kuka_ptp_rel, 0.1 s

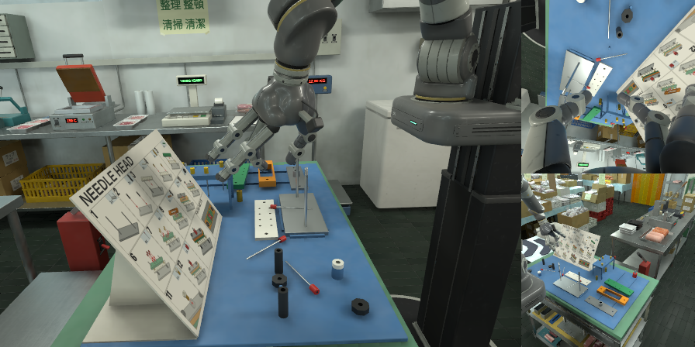R joints -42 30 -3 102 -42 66 11, 518 258 246, 15 -34 -93, 90 43 -1, 44, tips 0 -41 176, 30 125 157, 0 26 178, -30 125 157. Torso joints 884. Base. Camera 541 902 458, 1 -94 -35, -100 0 -3

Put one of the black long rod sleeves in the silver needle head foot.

PTP_REL {A1 -1.61, A2 4.33, A3 -0.57, A4 -2.89, A5 0.04, A6 0.88, A7 4.54}
GRIP(30.5)
SET_thumb({thumb_x 0.0, thumb_y 3.9, thumb_z 0.0})
